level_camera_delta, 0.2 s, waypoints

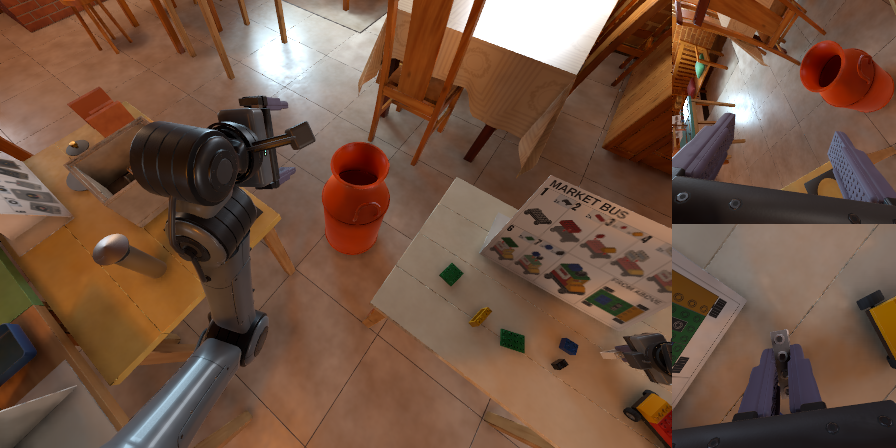R 749 728 -12, 35 94 7, 18 0 -98, 15. L -91 317 314, 23 61 76, 5 77 -64, 94. Base. Camera 799, 0 90 44, 100 0 0

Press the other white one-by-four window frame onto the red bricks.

R509483469500516500485 L500500500 B500500500
